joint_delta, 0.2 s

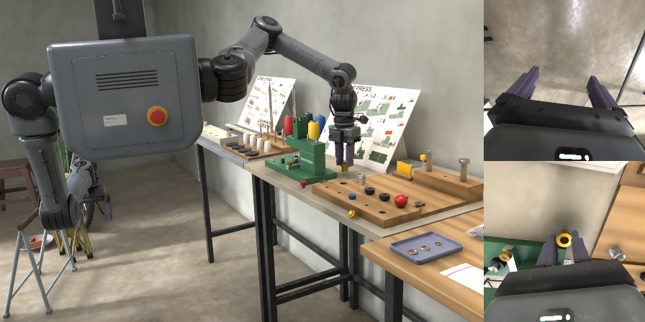R joints 114 25 110 106 56 13 18, 221 -647 848, 0 0 -100, -85 -52 0, 29. L joints 7 0 -4 95 3 -101 2, 469 220 672, 0 0 -100, 0 100 0, 94. Torso joints 331. Base. Camera -1126 -71 1268, 95 -16 -26, -19 -98 -7

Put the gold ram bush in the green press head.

R521451474501531531453472 B500500500
